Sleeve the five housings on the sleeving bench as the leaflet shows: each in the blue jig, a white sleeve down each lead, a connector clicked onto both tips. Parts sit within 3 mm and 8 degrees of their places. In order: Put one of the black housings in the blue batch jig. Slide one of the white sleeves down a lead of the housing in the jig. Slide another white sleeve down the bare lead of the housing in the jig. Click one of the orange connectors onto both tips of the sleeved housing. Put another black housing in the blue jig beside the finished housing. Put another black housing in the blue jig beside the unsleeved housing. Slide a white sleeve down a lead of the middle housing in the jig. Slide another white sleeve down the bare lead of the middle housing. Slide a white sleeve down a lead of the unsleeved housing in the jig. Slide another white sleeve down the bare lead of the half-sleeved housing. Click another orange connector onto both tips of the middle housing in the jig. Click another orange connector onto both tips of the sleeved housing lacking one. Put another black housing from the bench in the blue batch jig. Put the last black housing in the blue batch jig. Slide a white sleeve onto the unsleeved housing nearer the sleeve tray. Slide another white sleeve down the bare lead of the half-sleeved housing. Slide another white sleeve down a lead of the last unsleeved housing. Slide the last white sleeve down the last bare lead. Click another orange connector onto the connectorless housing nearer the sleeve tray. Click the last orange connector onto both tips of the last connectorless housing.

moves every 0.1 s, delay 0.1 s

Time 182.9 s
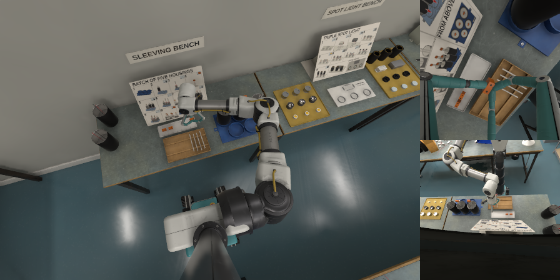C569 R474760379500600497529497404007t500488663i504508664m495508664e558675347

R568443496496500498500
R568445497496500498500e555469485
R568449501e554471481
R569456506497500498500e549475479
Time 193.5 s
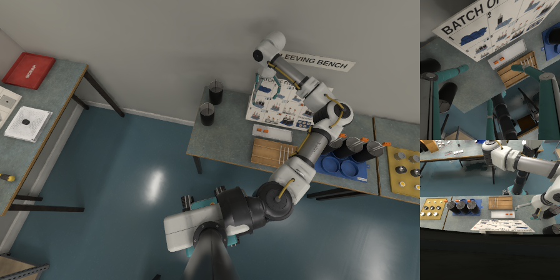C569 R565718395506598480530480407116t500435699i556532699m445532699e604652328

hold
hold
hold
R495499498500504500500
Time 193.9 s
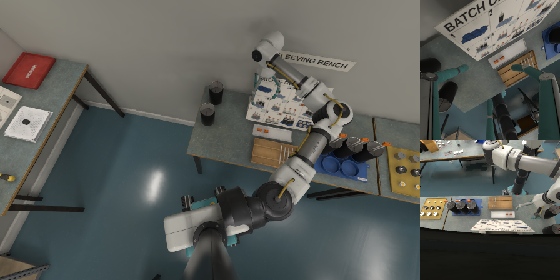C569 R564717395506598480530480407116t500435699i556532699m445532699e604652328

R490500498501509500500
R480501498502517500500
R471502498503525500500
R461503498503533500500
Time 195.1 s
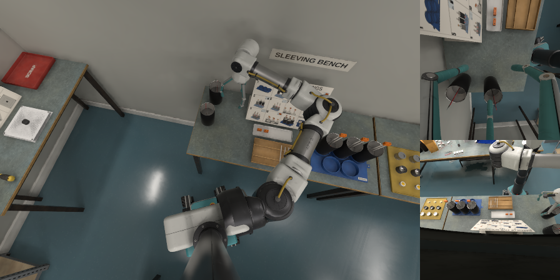C569 R528721395494600493431490429116t500435699i556532699m445532699e597653334

R449505497502544497500
R448505497502543497500
R449505498502543497500e466503518
R450506498501542496500e463501518
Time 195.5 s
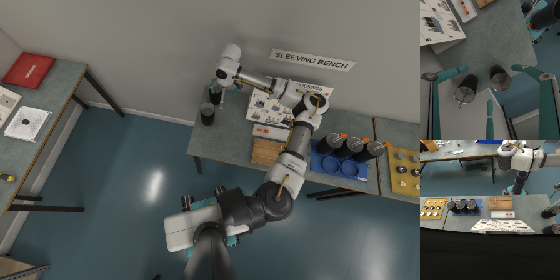C569 R511723395495600498404495471116t500435699i556532699m445532699e589655339

R452509499501541496500
R459517498500535497500
R468526499500527498500
R480534498500518499500
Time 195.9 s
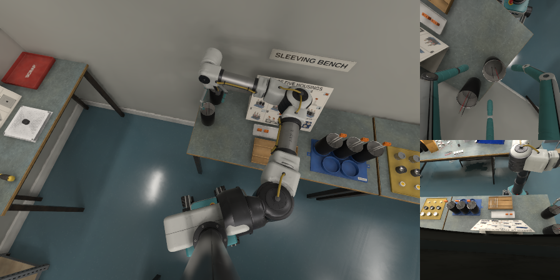C569 R497727395499600500401499516116t500435699i556532699m445532699e576656345

R489537499
R496533498501504500500
R499524498
R499513498
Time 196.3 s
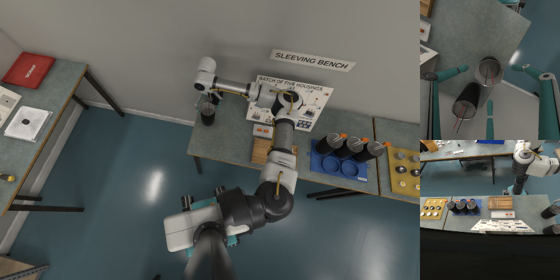C569 R493739395500600500404500528116t500435699i556532699m445532699e571662346

hold
R499500499500500500500
hold
hold
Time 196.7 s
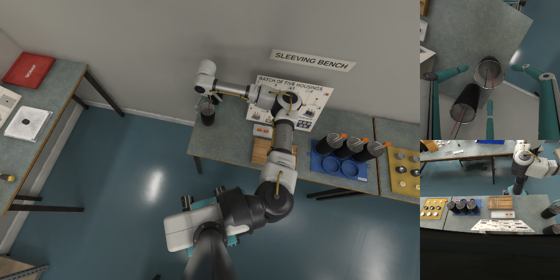C569 R493742395500600500404500528116t500435699i556532699m445532699e571664346

hold
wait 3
R500507498
R501517498500501500500t500503500i497498500m503498500
R501532497t500505500i495497500m505497500e499513498
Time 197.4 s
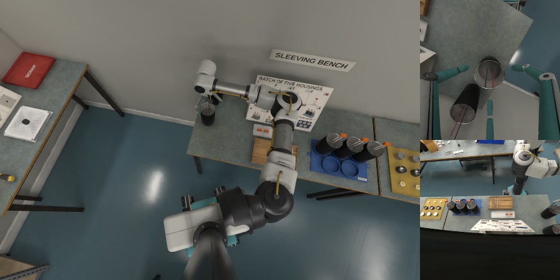C569 R493743395500600500404500528116t500435699i556532699m445532699e571664346

R501540498t500505500e499515497
R500538497t500503500i496498500m504498500
R500528498t500510500i488493500m512493500
R500515498t500501500i500499500m500500501
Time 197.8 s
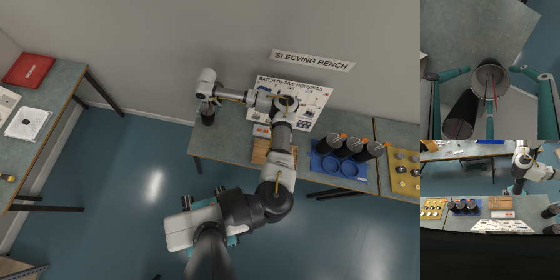C569 R494756395500600499404500529103t500441699i550529699m451529699e570669346

Ri503502500m497502500
Rm494504500
Rt500504500i496498500m503498499
Ri496497500m504498500
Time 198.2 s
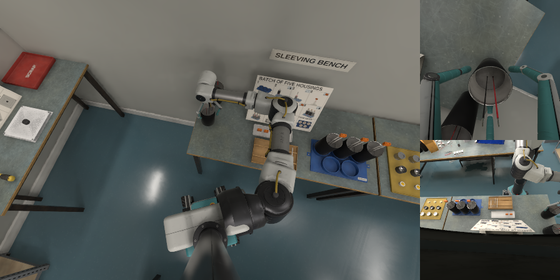C569 R494758395500600500404500529103t500442699i550529699m450529700e570671345

Rt500505500i496497500m504497500
Rt500505500i496497500m504497500
Rt500505500i495498500m504497500
Rt500505500i495498500m504498500
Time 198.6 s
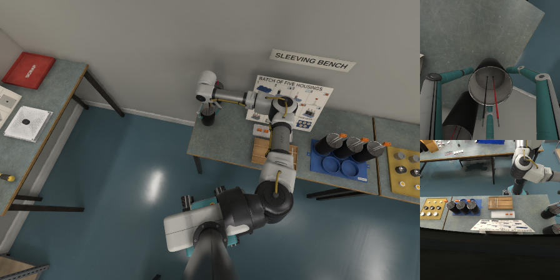C569 R494758395500600500404500529088t500450699i544525699m456525699e570671345

Rt500505500i500501500m500501500
Ri494497500m506497500
Rt500512499i483490498m517490498
Rt500520497i473484495m527484495
Rt500522496i471483494m529484494
Ri472484494
Rt500520497
hold
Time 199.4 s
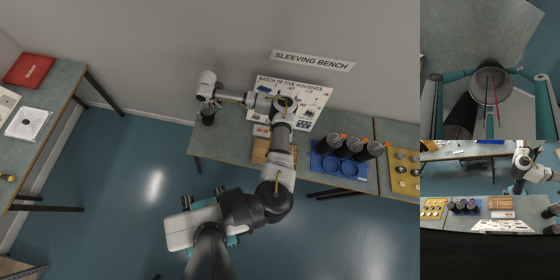C569 R494758395500600500404500529083t500454699i542524699m458525699e570671345

Ri471484494
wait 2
R499495499
R501491498
R508486494500501500500
R519482488500502500500
R535481479500503500500
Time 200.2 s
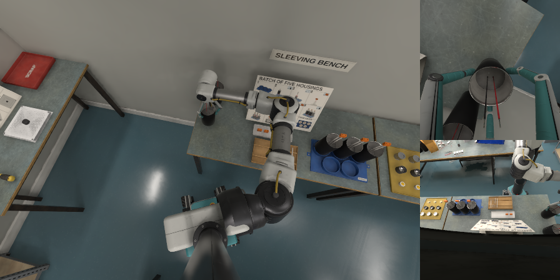C569 R495756394500600500404500529083t500454699i542524699m458525699e571670345

R549481471500504500500
R560483465500504500500
R567485461500505500500
R570488459500505499500
